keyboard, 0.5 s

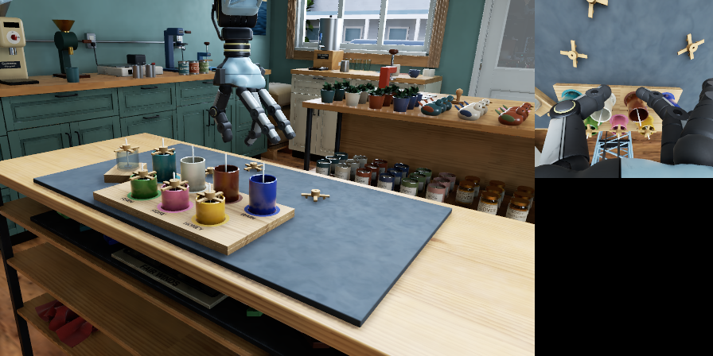R -62 215 940, 2 100 -3, 81 -4 -59, 42, tips 0 -34 176, 30 124 157, 0 31 178, -30 125 157. Camera 365, 1 32 95, 100 -3 0

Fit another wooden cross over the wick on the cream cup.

> d19 f29 w109 q20
